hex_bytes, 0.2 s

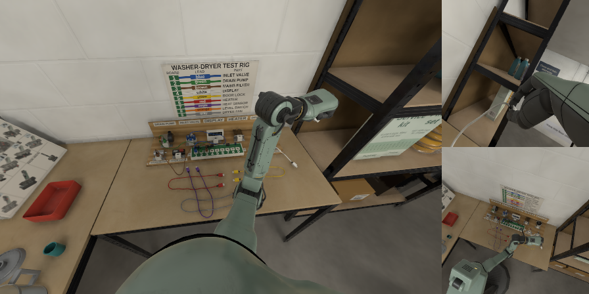R 336 303 450, 50 79 35, 78 -59 20, 1, tips 22 42 148, 28 70 151, 8 54 76, -13 52 67. Base. Head -17 46. Camera 1516, 0 72 70, 100 0 0

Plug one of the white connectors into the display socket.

88A51382482C92D80BFFF8008008007FB7EC7F6800800800800800800800800800800800
